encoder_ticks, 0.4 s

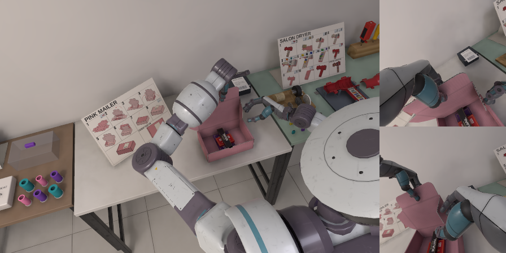R joints 31 44 -27 119 42 -37 74, 672 -104 1049, 23 84 -49, 97 -20 11, 45, tips 21 26 154, 30 91 155, 5 91 154. L joints 85 25 -64 96 45 -93 59, 767 2 1121, -8 -1 -100, -100 0 8, 0, tips 21 -46 152, 30 -63 154, 5 -64 153. Torso joints 535. Base. Camera -107 327 2029, 63 -11 -77, -29 -95 -11
2406,2550,1744,3400,2523,1626,2890,45,21,26,154,30,91,155,5,91,154,3018,2338,1324,3145,2564,990,2717,0,21,-46,152,30,-63,154,5,-64,153,535,0,0,2048

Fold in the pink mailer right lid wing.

2330,2339,1790,3443,2147,1525,2978,44,21,25,154,30,88,154,5,91,154,3014,2337,1320,3143,2561,993,2717,0,25,-76,140,29,-44,145,6,-55,149,534,0,0,2048
